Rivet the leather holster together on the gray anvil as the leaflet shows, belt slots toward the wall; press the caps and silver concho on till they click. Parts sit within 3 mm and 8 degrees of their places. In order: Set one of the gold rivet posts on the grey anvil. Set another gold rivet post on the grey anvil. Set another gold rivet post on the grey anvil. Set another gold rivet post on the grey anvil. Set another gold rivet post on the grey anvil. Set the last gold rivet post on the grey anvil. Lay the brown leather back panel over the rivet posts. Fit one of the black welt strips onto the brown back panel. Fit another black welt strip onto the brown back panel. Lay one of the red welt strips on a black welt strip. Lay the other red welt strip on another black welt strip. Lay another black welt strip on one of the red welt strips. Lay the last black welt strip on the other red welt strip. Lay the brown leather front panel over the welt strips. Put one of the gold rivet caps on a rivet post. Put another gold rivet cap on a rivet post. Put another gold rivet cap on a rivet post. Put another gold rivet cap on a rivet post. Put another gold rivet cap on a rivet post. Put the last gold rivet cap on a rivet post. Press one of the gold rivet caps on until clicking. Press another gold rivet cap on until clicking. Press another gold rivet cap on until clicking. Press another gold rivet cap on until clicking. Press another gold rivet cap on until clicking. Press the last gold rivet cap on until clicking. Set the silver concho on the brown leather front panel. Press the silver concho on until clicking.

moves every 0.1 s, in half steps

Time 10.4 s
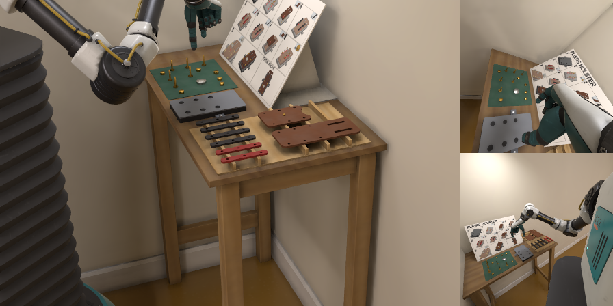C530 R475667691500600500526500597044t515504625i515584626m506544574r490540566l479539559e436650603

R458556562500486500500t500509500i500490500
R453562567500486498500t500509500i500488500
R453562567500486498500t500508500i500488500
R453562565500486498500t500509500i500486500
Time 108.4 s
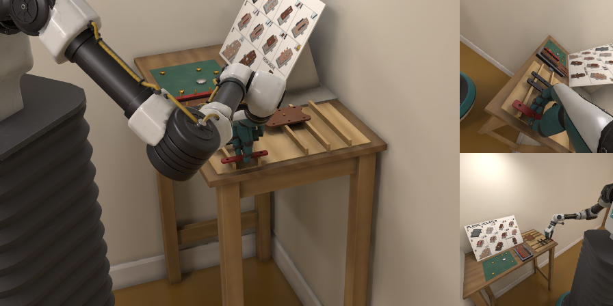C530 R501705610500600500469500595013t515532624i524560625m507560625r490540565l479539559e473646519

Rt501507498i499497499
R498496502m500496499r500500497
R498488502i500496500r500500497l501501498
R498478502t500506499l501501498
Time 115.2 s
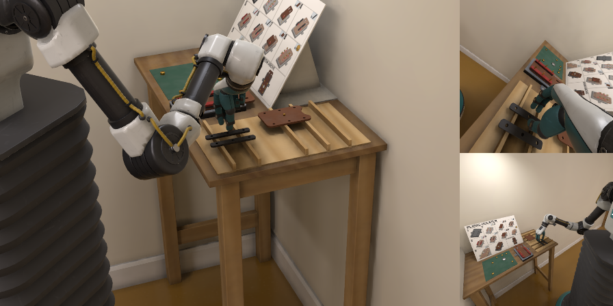C530 R491700638500600500469500595020t515529624i524564625m506565625r490540566l478539559e457668552

hold
hold
hold
R498508500
R498520502
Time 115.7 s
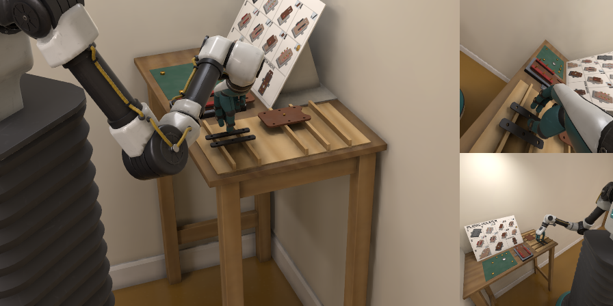C530 R491700638500600500469500595020t515529624i524564625m506565625r490540566l478539559e457668552

R496524503500498500500
R498518500
R498508500
hold
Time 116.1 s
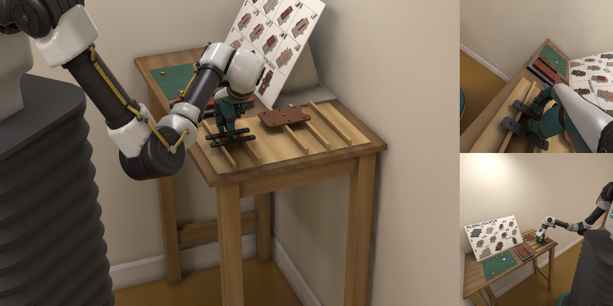C530 R491705638500600500469500595020t515529624i524564625m506565625r490540566l478539559e456669553

R498498500
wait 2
R498498500t500505500i500496500m500495500
hold
Rt500505500i500496500m500495500
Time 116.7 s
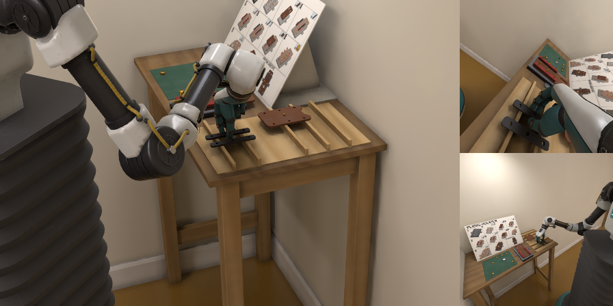C530 R491705638500600500469500595014t515532625i524561625m506561626r490540566l478539559e456669553

R498498500t499500500m500499500
Rt500504499m500498499r500500499
Rt500508497i499498499m500497498r500500497l501500497
hold
R498496500t501508498i499497499m500496499r500500497
R498490500i500496499r500500497l500500498
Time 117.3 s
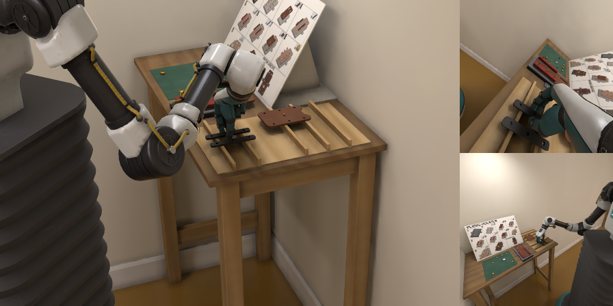C530 R491705638500600500469500595012t515534624i523561625m507561625r491540563l479539557e456669553

R498478500l500500498
R496462503t500507498r500500497l500501498
R493450507
R484450535r499501498l500501498
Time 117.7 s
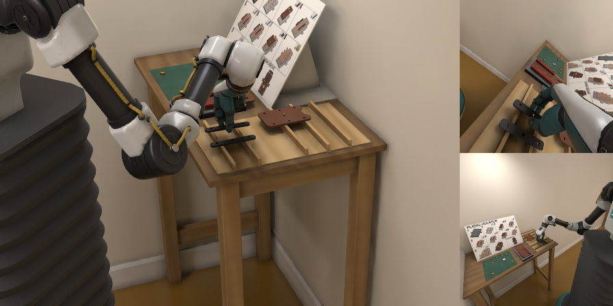C530 R491699639500600500469500595012t515533624i524561625m507560626r491540560l479540554e457668553

R473460564
R464478585
R460490594m499495498r500501499l500501499
R460496596
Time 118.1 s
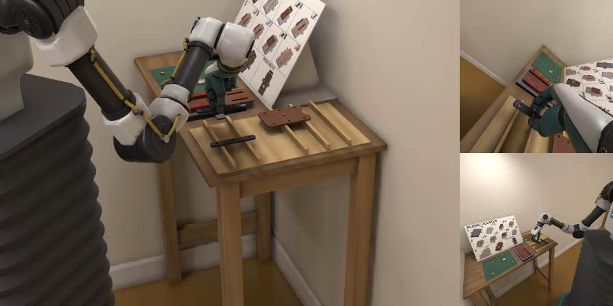C530 R485694654500600500469500595012t515533624i524561625m506560626r490541558l478541553e449670572

R460496594
R461496592
R460496594
R459496592
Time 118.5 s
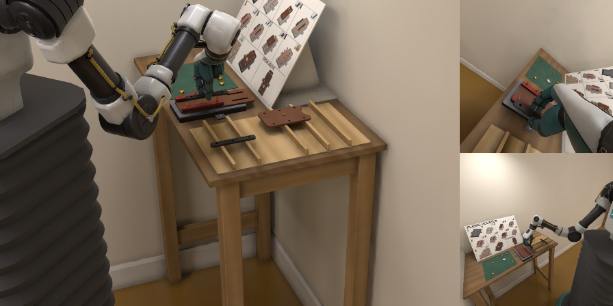C530 R478694673500600499469500595012t515533624i524561625m506560626r490541558l478541552e441666592

R461496590
R465500577
R472506560
R482512536
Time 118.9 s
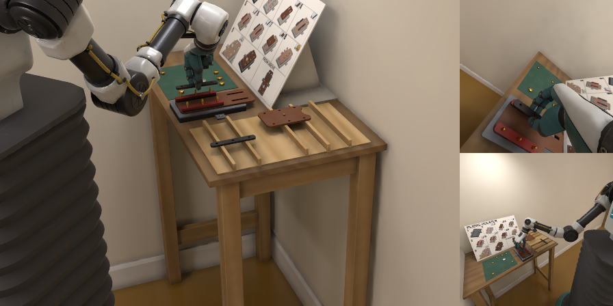C530 R472695689500600499468501595012t515533624i524561625m506560626r490541558l478541552e436659605

R491514516
R496508503
R498502500
hold
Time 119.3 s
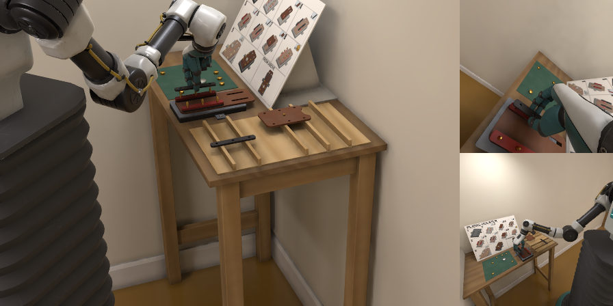C530 R471698691500600500469500595012t515533624i524561625m506560626r490541558l478541552e435658606

hold
hold
R496498499504498499500
R496502499506496499500
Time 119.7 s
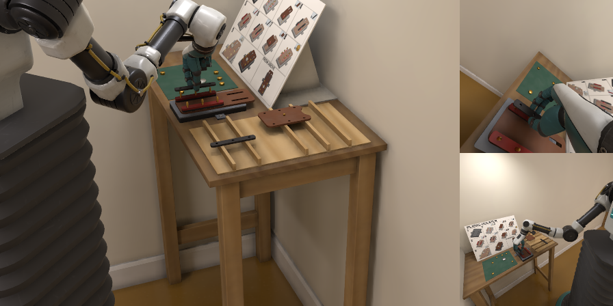C530 R471698691500600501468499595012t515533624i524561625m506560626r490541558l478541552e435658606

R496504499
R498506498
R498508498
R498508498
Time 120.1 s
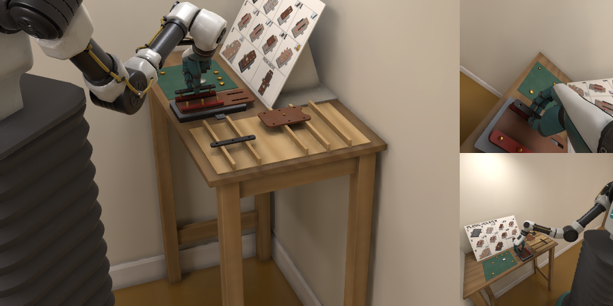C530 R471700691500600502467498594012t515533624i524561625m506560626r490541558l478541552e435659605

R498508498
R498508498
R496508499
R496506501
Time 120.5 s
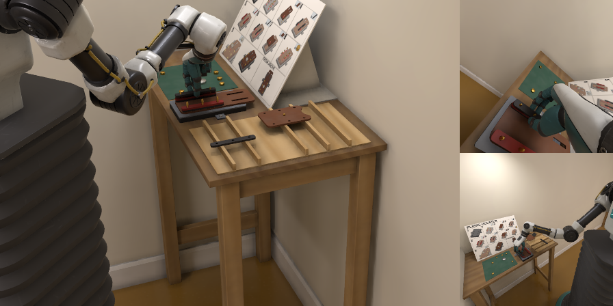C530 R471702691500600502467498594012t515533624i524561625m506560626r490541558l478541552e435659604

hold
R498498500
hold
hold
R498498498t501504499i500498499m500498499
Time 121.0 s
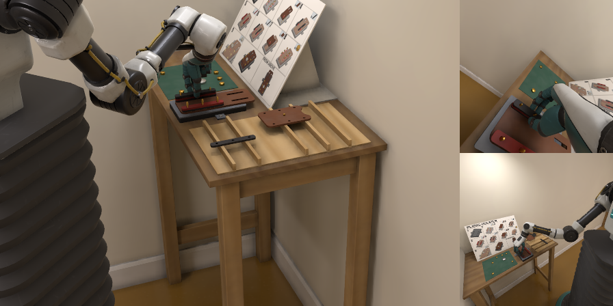C530 R471702691500600502467498594012t515533624i524561625m506560626r490541558l478541552e435659605

Rt500499500i500499500m500499500
Rt500498500i500502500m500502500
Rt500497500i500504500m500504500
hold
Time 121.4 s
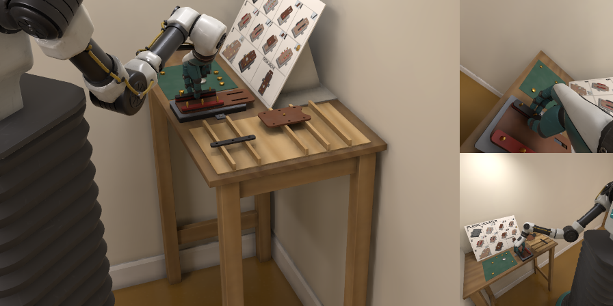C530 R471703691500600502467498594018t515530624i524563625m506563626r490541558l478541552e435659604

Ri500502500m500503500r500500502l500499501
R498486498t500499500r500499504l500500503
R499474496l501498505
R503462483l500499503
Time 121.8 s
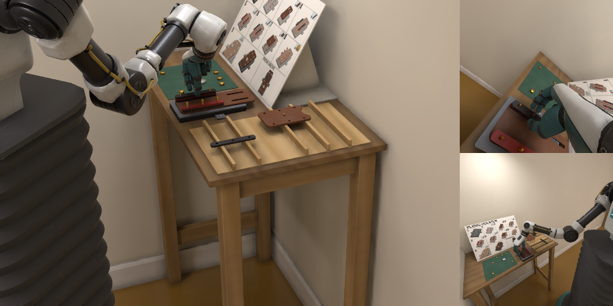C530 R471700691500600502467498594021t515529624i524564625m506565626r490540561l478540556e435659604

R512460463r500500502
R523472433r500500502l500500502
R533486409498500500500r500500502
R539496396r500500502
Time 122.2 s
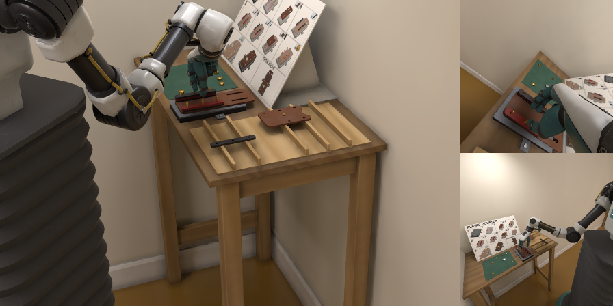C530 R476695677501600502467498594021t515529624i524564625m506565626r490540564l478540558e438664596

R539496396r500500502l501500501
R539498398498502500500r500500502
R537498398
R539498396
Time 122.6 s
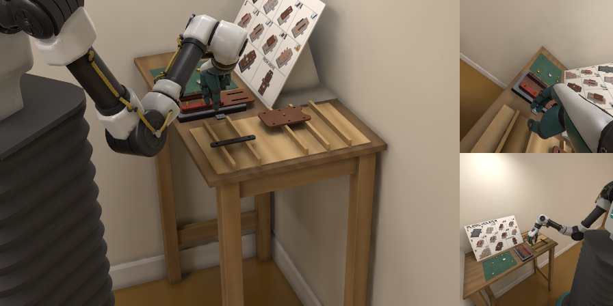C530 R484695656501600501468499595021t515529624i524564625m506565626r490540566l479540559e446670577

R537498396498500502500
R537498398
R537498400498502500500
R532504415498502500500
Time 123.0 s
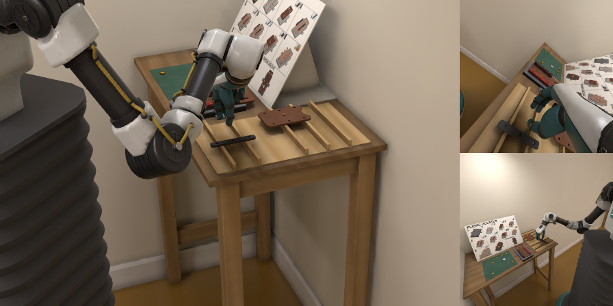C530 R492696636501600501469500595021t515529624i524564625m506565626r490540566l479540559e459667551

R521512437
R512518463
R505520483
R499514496
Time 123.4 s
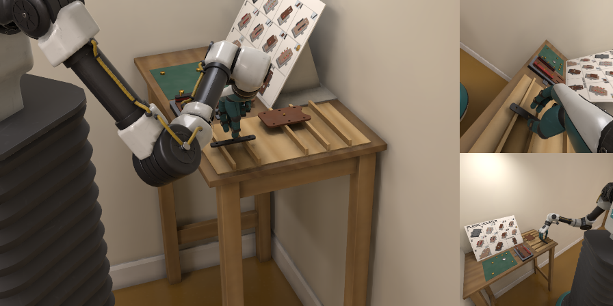C530 R494699629500600500469500595021t515529624i524564625m506565626r490540566l479540559e464663539

hold
hold
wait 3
R500498502
hold
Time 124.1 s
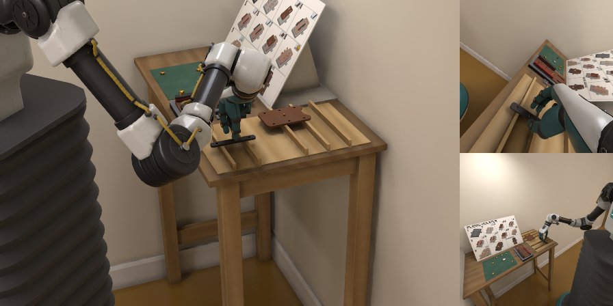C530 R494700629500600500469500595021t515529624i524564625m506565626r490540566l479540559e464663539

hold
hold
R498508502
R496520503
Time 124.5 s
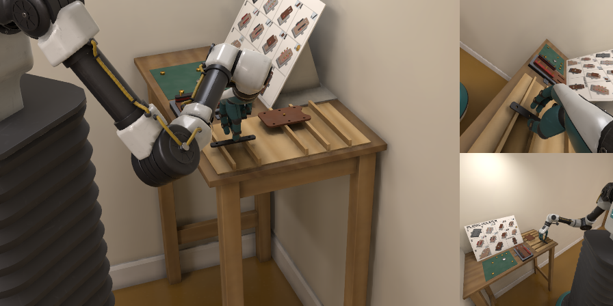C530 R495701629500600500469500595021t515529624i524564625m506565626r490540566l479540559e463663540

R496524501
R496518501
R498510500
R498502500
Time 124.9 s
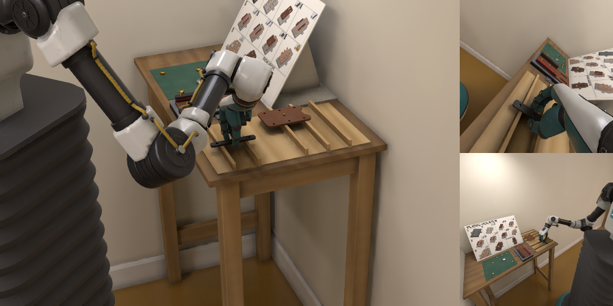C530 R494705629500600500469500595021t515529624i524564625m506565626r490540566l479540559e461665541

hold
hold
R498498500t500505500i500496500m500494499
hold
Rt500505500i500496500m500495500
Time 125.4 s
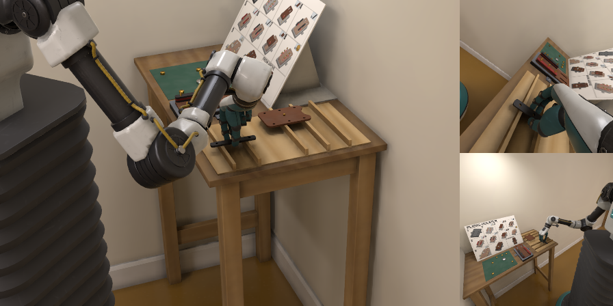C530 R494705629500600500469500595014t515532625i524561625m506561625r490540566l479540559e461665541

Rt499500500i500495500m500501500
Rt500504499i499499500m500499500
Rt500508497i499498499m500497498r500500497l500500498
hold
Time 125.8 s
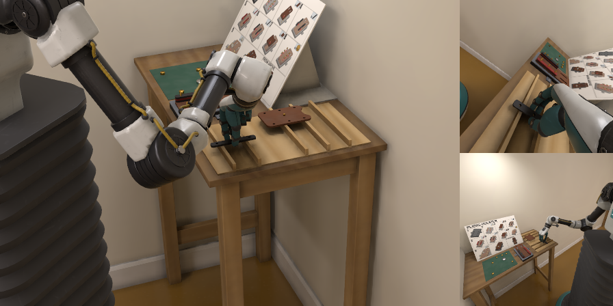C530 R494705629500600500469500595013t515533624i524561625m506561625r490540564l479540558e461665541

Rt501508498i499496499m500496499r500500497l500500497
R498490500m500496499r500500497
R498478502r500500497l501501498
R497458505r500500497l501501498
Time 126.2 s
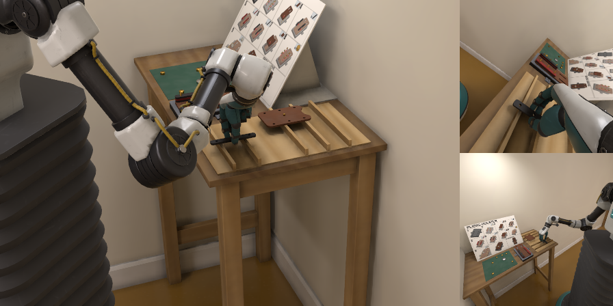C530 R494703629500600500469500595012t515533624i523561626m506560625r490540561l479540555e462664540

R494446511
R483450540r500501498l500500498
R470464572
R460482596
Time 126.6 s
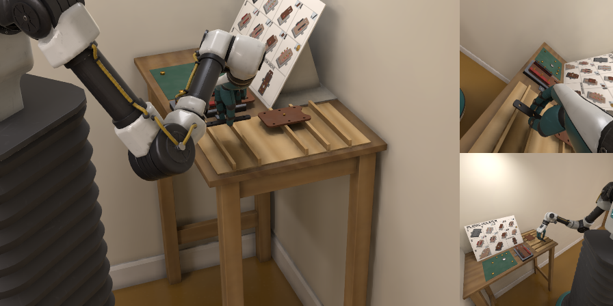C530 R491694638500600501469500595012t515533624i523561626m506560625r490541558l479541553e461666549

R456492605r499501499l500501499
R454496606
R455496603
R457496601
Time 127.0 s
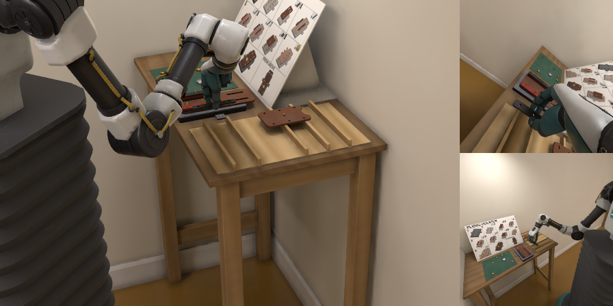C530 R483694659500600500469500595012t515533624i523561626m506560625r490542558l478542552e447670576

R458496597
R464500584
R469506568
R481512540
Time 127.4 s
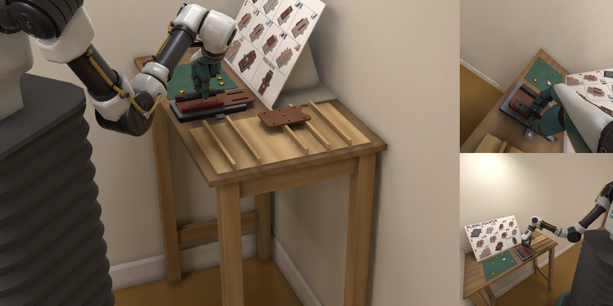C530 R477696675500600500469500595012t515533624i523561626m506560625r490542558l478542552e439666593

R489516518
hold
hold
R498498500
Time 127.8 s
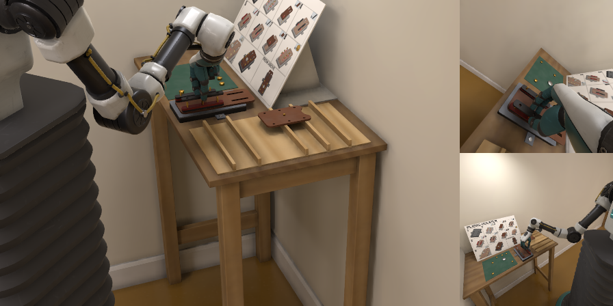C530 R476698676500600500469500595012t515533624i523561626m506560625r490542558l478542552e438665594

R496498501
hold
hold
hold
R497496496
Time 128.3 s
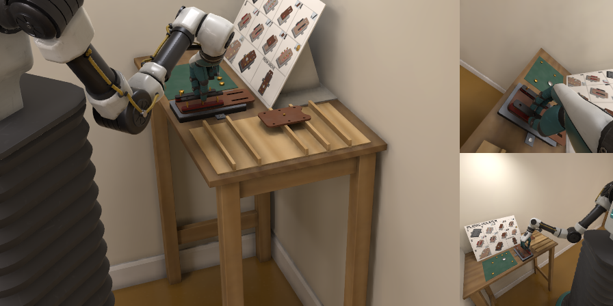C530 R476698677500600500469500595012t515533624i523561626m506560625r490542558l478542552e438665594

hold
hold
hold
R498498500504498501500
R498500500507498503500
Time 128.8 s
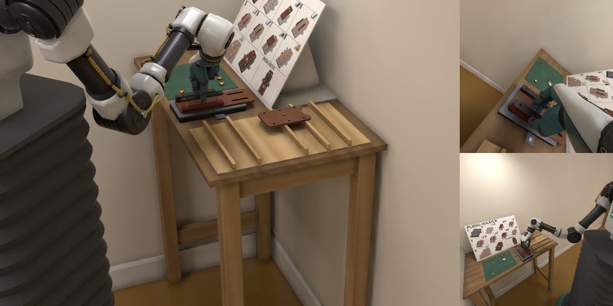C530 R476698676500600501469499595012t515533624i523561626m506560625r490542558l478542552e438666594

R498504498
R498506498
R496506499
R498506500
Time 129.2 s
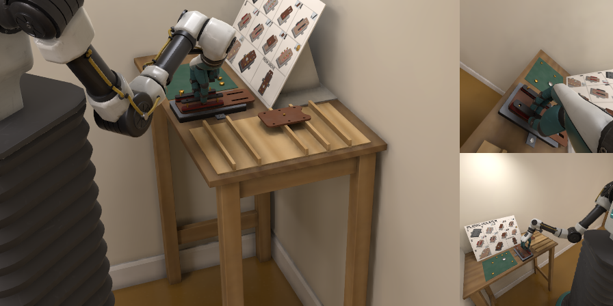C530 R476699676499600503468497595012t515533624i523561626m506560625r490542558l478542552e438666592

R498508500
R498508498
R498506498
R498506498
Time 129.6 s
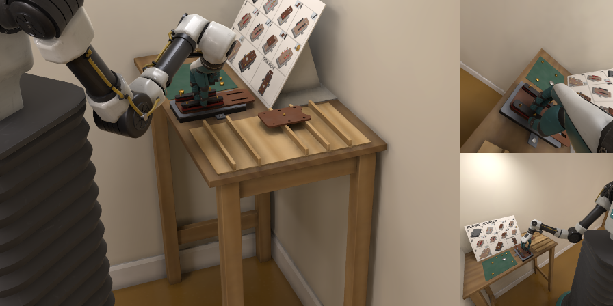C530 R476702676499600503468497595012t515533624i523561626m506560625r490542558l478542552e438666592

hold
hold
hold
R498498500t501505499i500497499
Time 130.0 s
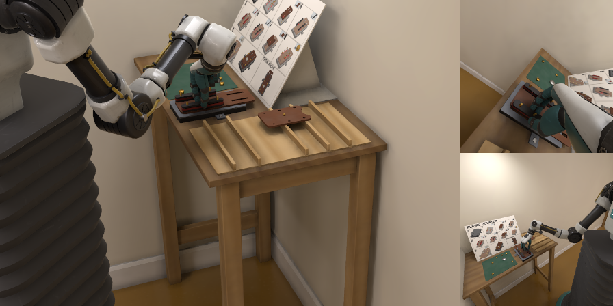C530 R476702676499600503468497595012t515533624i523561626m506560625r490542558l478542552e438666592

Rt500502500i500499500m500499500
Rt500499500i500501500m500501500
R496498499t500497500i500504500m500504500
Rt500495500i500505500m500505500
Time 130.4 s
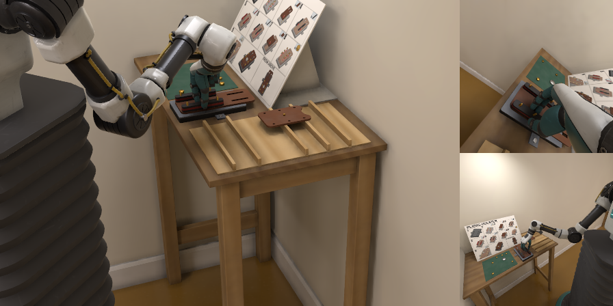C530 R476703676499600503468497595017t515531625i524563626m506563625r490542558l478542552e438666592

R496496499t500484500i500516500m500516500r500500502l500499502
R498484498t500475500i500525500m500525500l501497503
R502474498t500470500i500530500m500530500r500499506l501498504
R514462487t500479499i500520499l500500502
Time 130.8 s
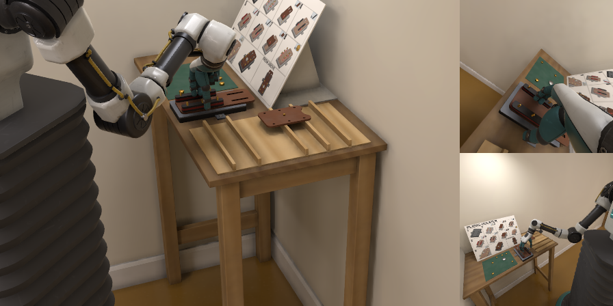C530 R476700676499600503468497595077t515501625i524594626m506593626r490541562l479539556e438666592

R529460470t500489499m500510499r500499505l500500502
R552470448r500500502l500500502
R571486429498500500500r500500502l501499503
R583496420l500500502
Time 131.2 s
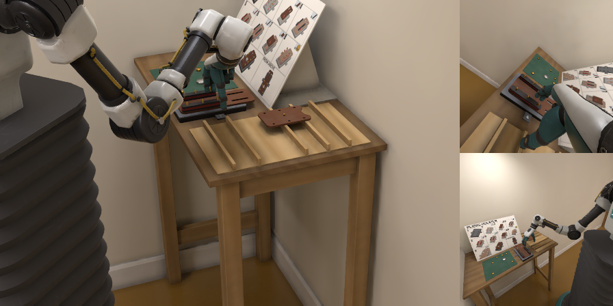C530 R488695665499600502468497595088t515495624i524598625m506598625r490540566l479539559e448667585

R586498424498500498500
R593496439498500498500l500500501
R600496454
R607496483l501500500
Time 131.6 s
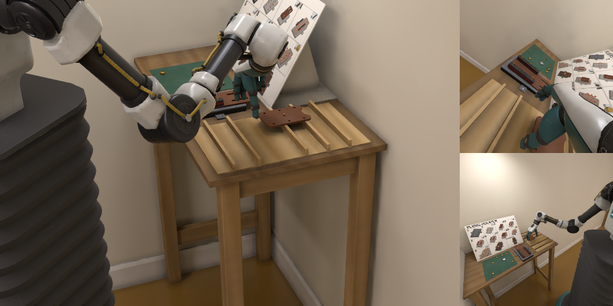C530 R507695654499600501468499595088t515495624i524598625m506598625r490540566l478539560e463662574

R605498508498502498500
R589502523
R567508523
R537516514
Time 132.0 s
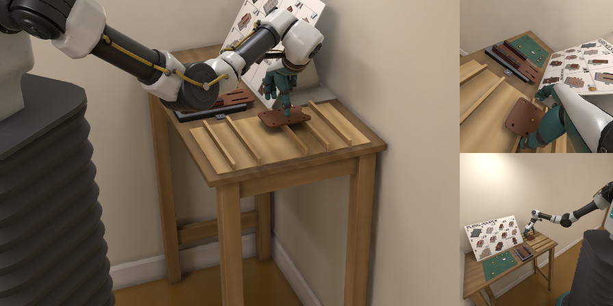C530 R524697657499600500469500595088t515495624i524598625m506598625r490540566l479539560e472650584

R515518505500500498500
R502512500
hold
hold
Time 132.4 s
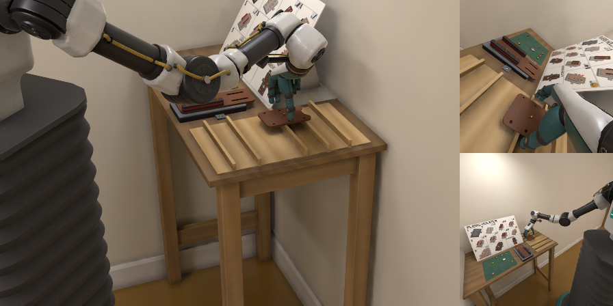C530 R526700657500600500469500595088t515495624i524598625m506598625r490540566l479539560e473648587

R496510499
R496522499
R496524499
R498516498
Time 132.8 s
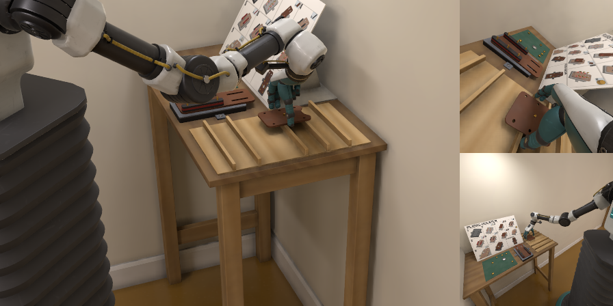C530 R526704657500600500469500595088t515495624i524598625m506598625r490540566l479539560e473648588

R496508499
R496502499
hold
hold
Rt500505500i500494500m500495500
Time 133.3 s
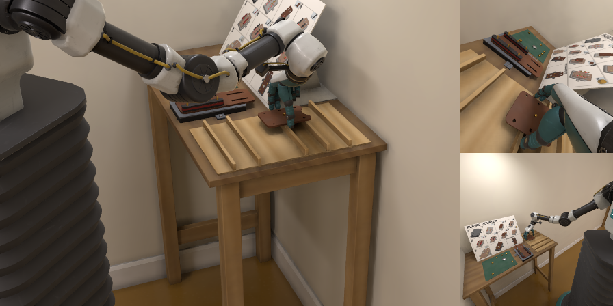C530 R526704657500600501469499595088t515495624i524598625m506598625r490540566l479539560e473647588

hold
Rt500505500i500493500m500495500
Rt500505500i500492501m500495500
Rt500502500i500491501m500495500
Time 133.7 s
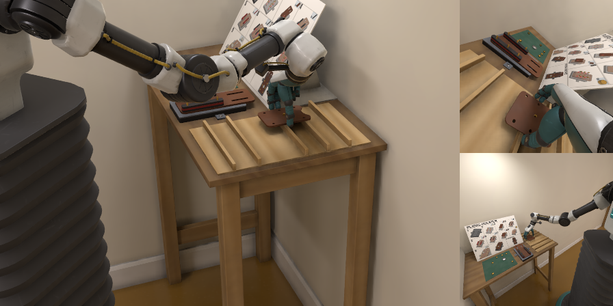C530 R525704658500600501469499595079t515500624i524595625m506593625r490540566l479539560e473647588

Rt501500500m500500501
hold
Ri500493501
Rt500501500m500500499
Rm500501499
Ri499498500
Rt500508501i499496501m500497500r500500499
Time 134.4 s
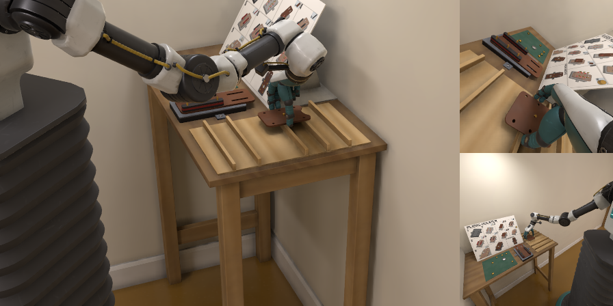C530 R525704658500600501469499595079t515499624i524593625m506594625r490540566l479539560e473647588

Rt500515501i499492501m500493500r500500497l500500498
Rt501519501i499488501m500491500l501500497
Rt501517500r500500497
Rm500491500r500500497l501501497
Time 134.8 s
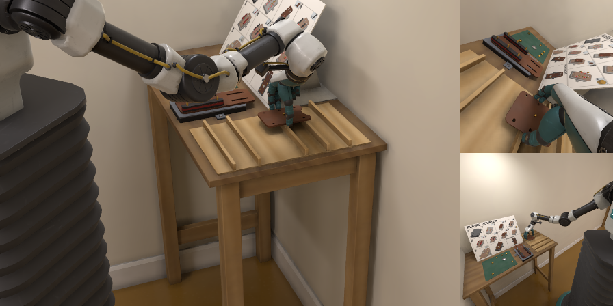C530 R525704658500600501469499595075t515503625i524593625m506592625r490540563l479539557e473647588

Rr500500497
Rr500500497l500500498
Rt500517500r500501497l500500498
R497502496
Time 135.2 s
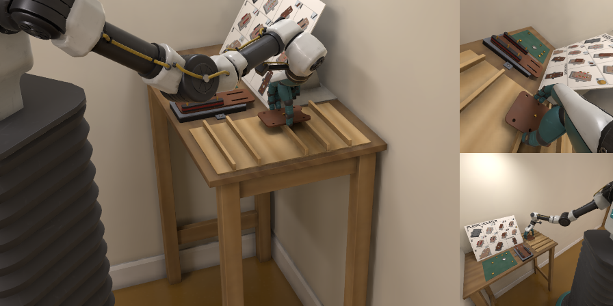C530 R525704658500600501469499595074t515503625i524592625m507592625r490540560l479540554e473647588

R497494496r500501497l500501498
R497484496t500515500i499490500m500492499
R493464495t500510500i500492500m500495499r500501499l500501499
R486448492
